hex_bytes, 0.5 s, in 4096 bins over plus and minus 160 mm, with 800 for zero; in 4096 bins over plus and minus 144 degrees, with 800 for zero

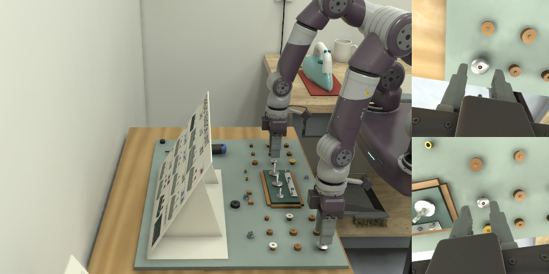R 219 719 1360, 0 100 -1, -2 1 100, 28. L 285 721 945, 0 100 0, 0 0 100, 37. Base. Camera 781, 0 44 90, 100 0 0

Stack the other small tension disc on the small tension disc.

7F9828820800800800B4A7FC8007FE8008008009A8800800800
